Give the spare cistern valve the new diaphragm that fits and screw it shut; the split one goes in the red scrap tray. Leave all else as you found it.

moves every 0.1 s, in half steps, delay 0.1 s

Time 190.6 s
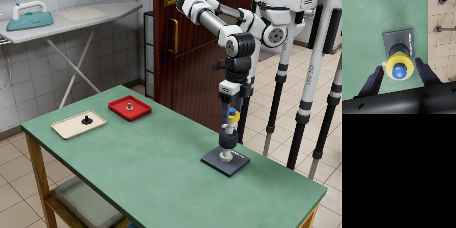C531 R548638480500600500560500580065e515570565

R501500502500412500500
R500500500500388500500
R500500500500382500500e487540499
R500500500500382500500
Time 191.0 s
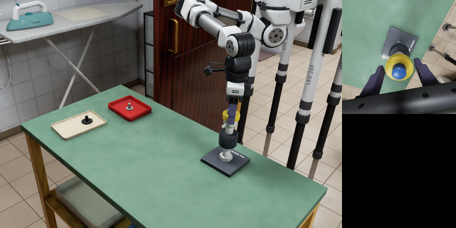C531 R548638481500600500503500600062e514574565

R500502500500382500500
R500500500500382500500
R500500500500382500500
R500500500498382501500
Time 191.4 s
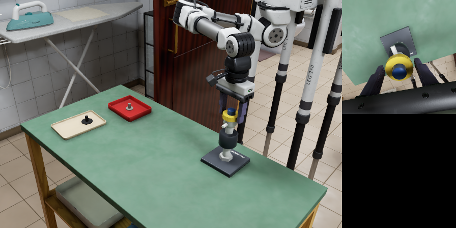C531 R548638481500600500428500569062e512580564

R500500500498382501500
R500500500500382500500
R500500500500382500500
R500500500500382500500
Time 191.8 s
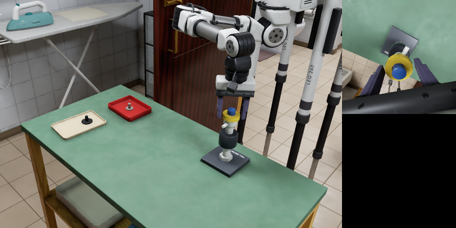C531 R548638481500600500400500493062e511585564

R498500501500382500500
R500500500500382500500
R500500500500382500500
R500500500498382501500
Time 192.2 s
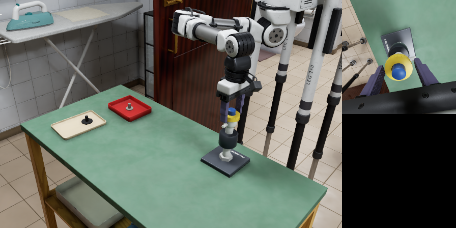C531 R548638481500600500438500422062e511589563

R500502500500382500500e498522496
R500502500500382500500
R500500500500382500500
R500498500500382500500
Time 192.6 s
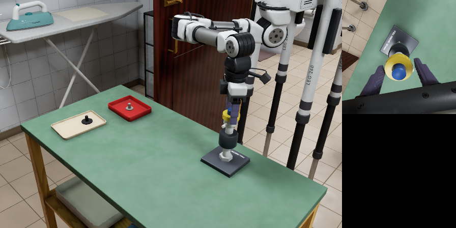C531 R548638481500600500516500401062e511593562

R500500500500382500500e501486502
R500500500500382500500
R498500501498384501500
R500500500500382500500
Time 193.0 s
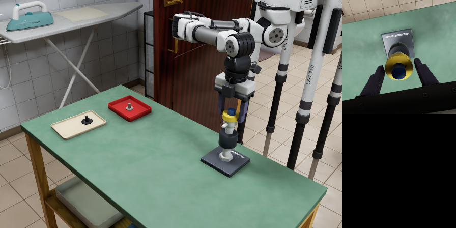C531 R548638481500600500584500446062e511592562

R500500500500390500500
R500500500500428500500
hold
R500500500
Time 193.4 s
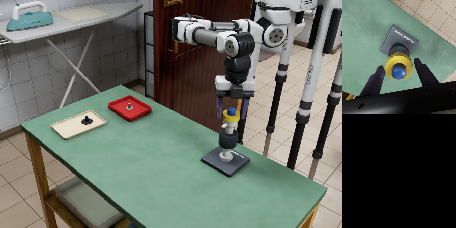C531 R548638481500600500600500505062e510594562

R500500500500500500460
R500500500500500500460
R500500500500500500460
R500500500500500500460
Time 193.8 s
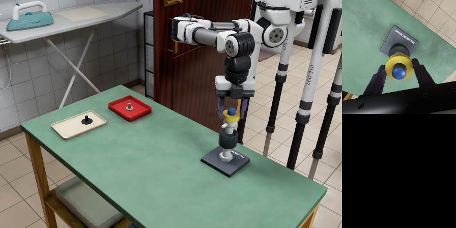C531 R548638481500600500600500506053e510594562

R500500500500500500490
R500500500500500500490
R500500500500500500490
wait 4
R500500500500516500500
R500502500500536500500
R500502500500566500500
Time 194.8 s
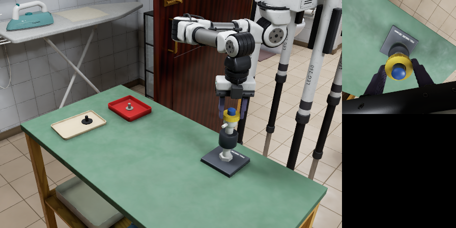C531 R548638481500600500600500498052e510594562

R498502501500592500500
R498502501500606500500
R500502500500608500500
R500502500502608499500
